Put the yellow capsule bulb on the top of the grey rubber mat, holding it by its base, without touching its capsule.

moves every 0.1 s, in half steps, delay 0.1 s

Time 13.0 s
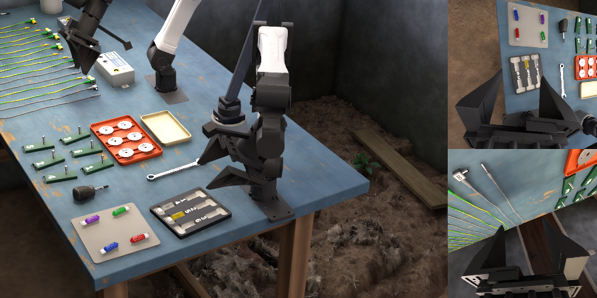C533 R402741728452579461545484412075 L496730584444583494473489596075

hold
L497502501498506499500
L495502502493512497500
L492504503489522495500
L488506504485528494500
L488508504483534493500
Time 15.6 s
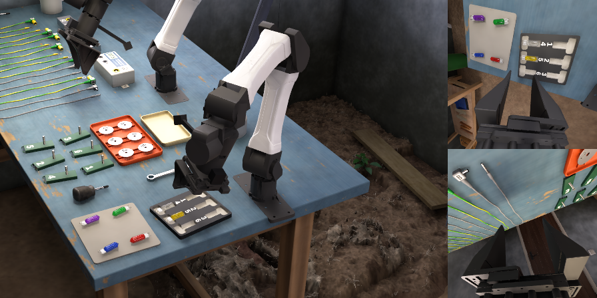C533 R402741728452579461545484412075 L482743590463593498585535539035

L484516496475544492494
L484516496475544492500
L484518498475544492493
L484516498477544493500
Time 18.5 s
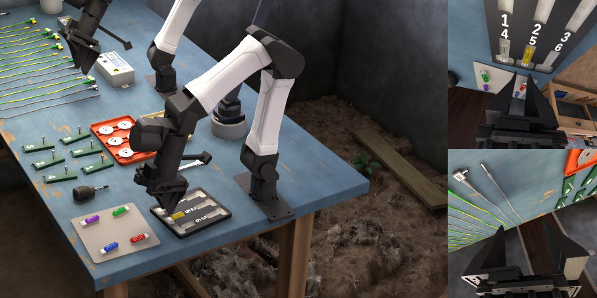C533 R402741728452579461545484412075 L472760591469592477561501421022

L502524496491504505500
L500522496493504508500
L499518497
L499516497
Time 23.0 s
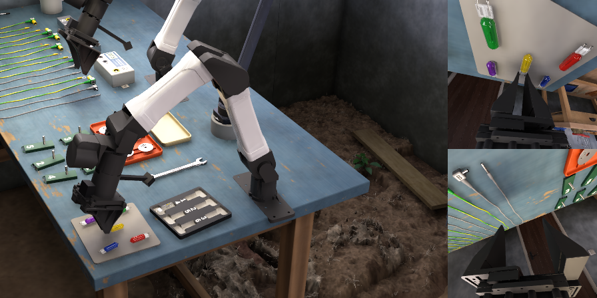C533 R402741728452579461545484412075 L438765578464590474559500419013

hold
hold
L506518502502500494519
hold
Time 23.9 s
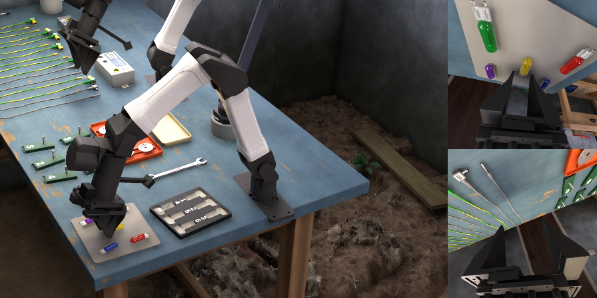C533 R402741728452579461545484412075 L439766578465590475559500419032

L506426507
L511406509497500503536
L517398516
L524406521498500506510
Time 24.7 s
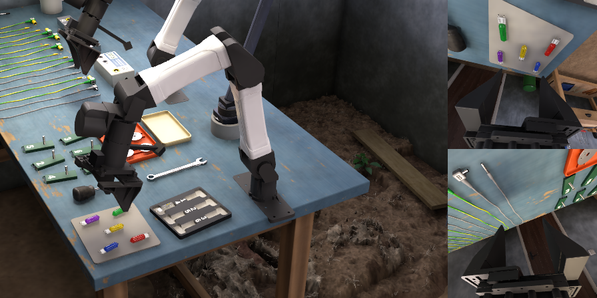C533 R402741728452579461545484412075 L446746583467591476559500419075

hold
hold
hold
hold
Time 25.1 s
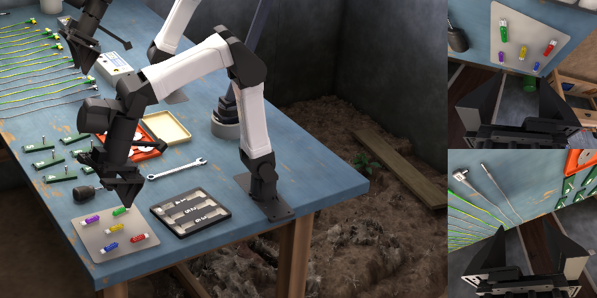C533 R402741728452579461545484412075 L446745584467591476559500419075

hold
hold
hold
hold
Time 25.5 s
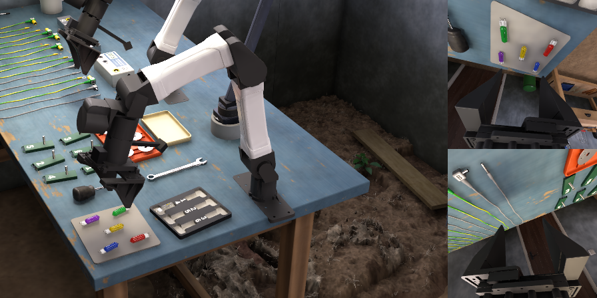C533 R402741728452579461545484412075 L446745584467591476559500419075

done
